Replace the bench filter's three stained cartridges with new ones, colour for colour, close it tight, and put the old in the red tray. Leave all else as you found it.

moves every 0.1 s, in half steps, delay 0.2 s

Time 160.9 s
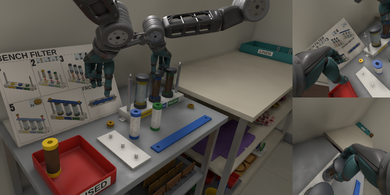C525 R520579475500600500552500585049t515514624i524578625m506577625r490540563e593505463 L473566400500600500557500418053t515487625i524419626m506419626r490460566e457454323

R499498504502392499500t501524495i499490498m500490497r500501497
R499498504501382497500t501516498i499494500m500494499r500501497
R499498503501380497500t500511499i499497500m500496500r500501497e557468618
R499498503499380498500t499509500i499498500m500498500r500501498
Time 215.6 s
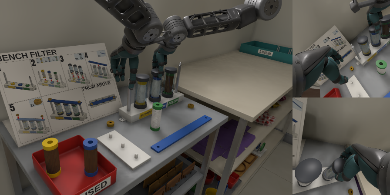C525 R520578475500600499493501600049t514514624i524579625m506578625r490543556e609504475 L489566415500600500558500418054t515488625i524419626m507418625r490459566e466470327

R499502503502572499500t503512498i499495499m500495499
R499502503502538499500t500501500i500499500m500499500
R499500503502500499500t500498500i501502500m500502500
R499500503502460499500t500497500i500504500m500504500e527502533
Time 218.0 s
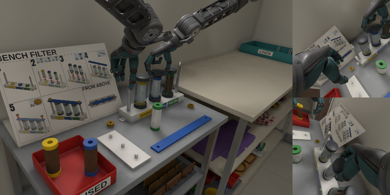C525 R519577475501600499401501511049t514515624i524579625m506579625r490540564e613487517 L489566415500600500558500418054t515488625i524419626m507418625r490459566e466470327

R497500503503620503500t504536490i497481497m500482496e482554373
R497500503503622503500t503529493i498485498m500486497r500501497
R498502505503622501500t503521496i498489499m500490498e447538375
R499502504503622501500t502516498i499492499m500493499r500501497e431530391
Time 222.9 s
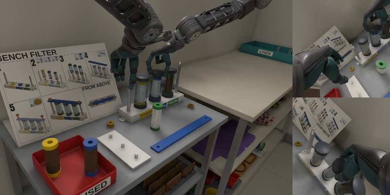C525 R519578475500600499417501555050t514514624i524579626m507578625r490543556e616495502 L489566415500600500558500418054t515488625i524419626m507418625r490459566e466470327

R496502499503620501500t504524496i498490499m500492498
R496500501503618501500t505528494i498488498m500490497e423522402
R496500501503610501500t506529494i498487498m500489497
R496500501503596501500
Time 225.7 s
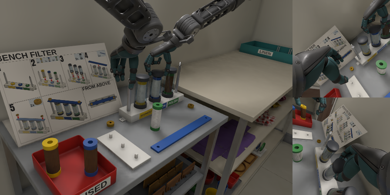C525 R519578475501600499400501507049t515514624i524579625m506579625r490541564e612487518 L489566415500600500558500418054t515488625i524419626m507418625r490459566e466470327

R495502504503620501500t504535491i497481497m500483496r500500497
R497502503501620504500t503527494i498486498m500487497r500501497e461548378
R497502503503620503500t502520497i498490499m500491499r500501497
R497502503503622501500t502515498i499492499m501494499r500501497e430528393
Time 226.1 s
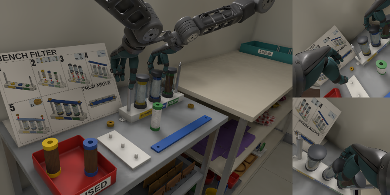C525 R519578475501600499437501578049t515515624i524579625m506578625r490541560e613499494 L489566415500600500558500418054t515488625i524419626m507418625r490459566e466470327

R499502503503618501500t502512499i499495499m501496499
R499502503503604501500t502510499i499496499r500501498e426510422
R498502501502584499500t502510499m500497499r500501499
R499502503502552499500t501503500i500498500m500498500r500500501
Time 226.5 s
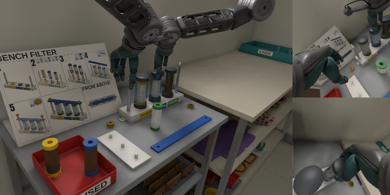C525 R520578475500600499514501599050t514513624i524578625m506578625r490542557e602505472 L489566415500600500558500418054t515488625i524419626m507418625r490459566e466470327

R498500501502520499500t500499500i500501500m500501500
R499500503502476499500t501497500i500503500m500503500
R498500501500440500500t501496500i500505500m500505500
R501500502500410500500t501495500i500506500m500507500r500499504e558496575
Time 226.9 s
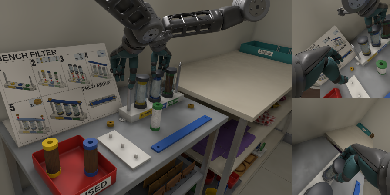C525 R520578475500600500551500586053t514511624i524579625m506579625r490542557e594505464 L489566415500600500558500418054t515488625i524419626m507418625r490459566e466470327

R498500501500392500500t500497500m500505500r500499505
R498500501501384497500t500499500m500502500r500499506
R500500500499382498500t500501500r500499505e554468617
R499500498499382498500
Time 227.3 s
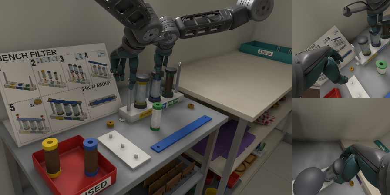C525 R519578476500600500498500600064t515507624i524585625m506586625r490541561e604504477 L489566415500600500558500418054t515488625i524419626m507418625r490459566e466470327

R499498503497382499500e532448625
R497498499497382499500r500500501
R498498501498384501500e495438616
R498500501498386501500
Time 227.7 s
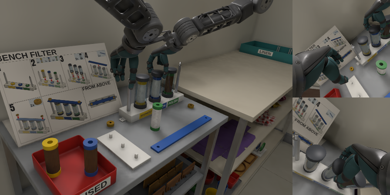C525 R519578475501600501425500566064t515507624i524586625m506586625r490540565e613497500 L489566415500600500558500418054t515488625i524419626m507418625r490459566e466470327

R498498501497390499500t500504500i500496500m500497500
R496498499497402499500t500506500i500495500m500495500e424434597
R496496499497416499500i500495500m500495500
R495498504497446499500t500505500i500495500m500495500
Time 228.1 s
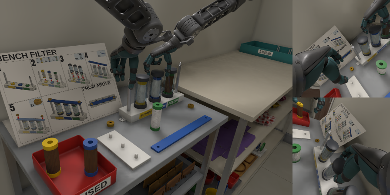C525 R519578475500600501400500492062t515508624i524585625m506585625r490540566e609485522 L489566416500600500558500418054t515488625i524419626m507418625r490459566e466470327

R496498506497476499500t500499500i500499500m500499500
Rt501515499i499493500m500494499r500500499
R498500501t502533492i498484497m500486496r500500497
Rt504547484i498475495m500478493
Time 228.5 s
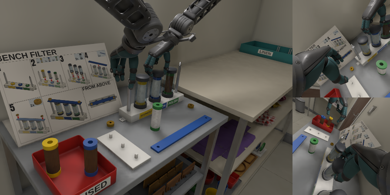C525 R519578475500600500412500453053t516512624i524581625m506580625r490540566e596475534 L489566415500600500558500418054t515488625i524419626m507418625r490459566e466470327

R497500499500510500500t503542486i498477495m500481494r500500497
R497500497501538502500t502541487i498477495m500480494r500500497
R499500496501568502500t502536490i497480497m499483496e581556435
R499502498501592502500t502529493i498485498m499487497r500500497
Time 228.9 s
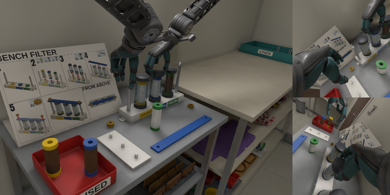C525 R519578475500600500411500455048t516515624i525579625m506578625r490540563e596475533 L489566416500600500558500418054t515488625i524419626m507418625r490459566e466470327

R498502501501604502500t504520497i498490499m500491499e563566403
R498502501501614502500t504515498i499493499m500494499r500501497
R497502503501618504500t504511499i499494499m500496499e519562387
R498502501501620504500t503509499i499496499m500498499r500501498
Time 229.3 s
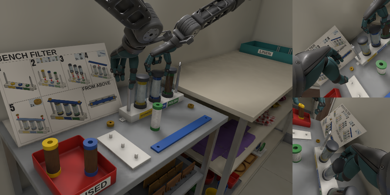C525 R519578475501600500400501510049t513514624i524579625m506578625r490540559e611487518 L489566415500600500557500418054t515488625i524419626m507418625r490459566e466470327

R498502501503620501500t503512499i499495500m500497500r500501499e478554378
R498502501503620501500t503521497i499492499m500494499r500501500
R498502501503620501500t504531493i498486498m500488497
R499502503503622501500t506537491i498484497m500486496e433530394
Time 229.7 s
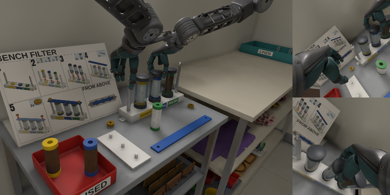C525 R519578475500600499439501579051t514512624i524579625m506578625r490542557e612499495 L489566415500600500558500418054t515488625i524419626m507418625r490459566e466470327

R499502503503618501500t506535491r500501499
R499502503503602501500t506532493i498485498m500487497e429510425
R499502503503582501500t505522496i499490498m500491498
R499502503502550499500t501506500i500497500m500497500r500499501
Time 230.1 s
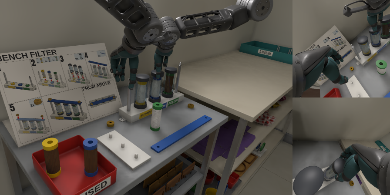C525 R520579475500600499516501599049t513514624i524578625m506577625r490543557e600505474 L489566415500600500558500418054t515488625i524419626m507418625r490459566e466470327

R499502503502514499500t500499500i500501500m500501500
R499502503502472499500t500497500i500503500m500503500
R499502503500438500500t501495500i500505500m500505500
R499500503500408500500t501494500i500506500m501507500r500499504e558494579
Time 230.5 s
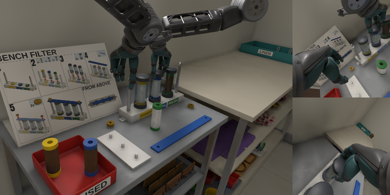C525 R520579475500600500551500586052t512512624i524579625m505579625r490542557e593505466 L489566415500600500558500418054t515488625i524419626m507418625r490459566e466470327

R499498503500390500500t502497500m501505500r500499505
R501500502501384497500r500499506
R502500499499382498500t501501500r500499505e554466615
R499500498499382498500
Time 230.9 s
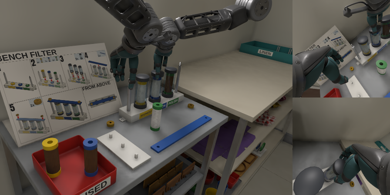C525 R519579476500600500496500600064t514507624i524585625m506586625r490541560e603504479 L489566415500600500558500418054t515488625i524419626m507418625r490459566e466470327

R501498502497382499500e528448622
R499500498497382499500r500500501
R500498500497382499500e494436615
R500498500497386499500
